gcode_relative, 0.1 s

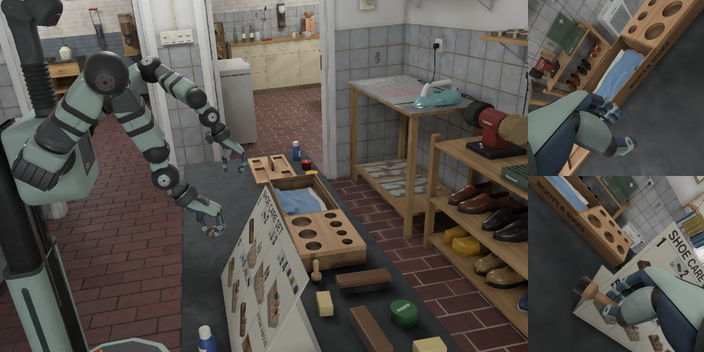R 453 -220 151, 0 1 -100, 99 -17 0, 10, tips 13 27 104, 17 50 105, 3 50 105, -10 44 102. L 555 130 182, -21 1 -98, -98 4 21, 36, tips 13 -15 105, 18 -63 105, 4 -64 105, -11 -64 102. Base. Camera 449 -1248 728, 14 91 -39, 98 -18 -8

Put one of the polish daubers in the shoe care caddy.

T1 G91 G1 X5.4 Y11.2 Z3.1 A-3.0 B0.6 C0.0 S0.0
T2 G91 G1 X0.0 Y0.0 Z0.0 A0.0 B0.0 C0.0 S36.3
